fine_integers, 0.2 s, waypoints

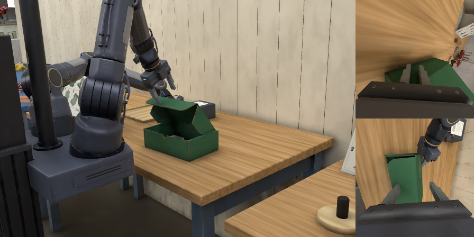R 456 1 229, 45 3 -89, 89 4 45, 79. L 588 41 51, 4 -70 -71, 3 -71 70, 20. Base. Camera -480 -1127 531, 64 72 -27, 74 -67 -4
45635,148,22853,19202,20076,4878,7938,58751,4129,5067,23604,576,258,2048,0,0,0

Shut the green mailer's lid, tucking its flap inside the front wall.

45232,52,20136,19143,20139,4931,7788,58765,4114,5049,23565,551,219,2048,0,3,0
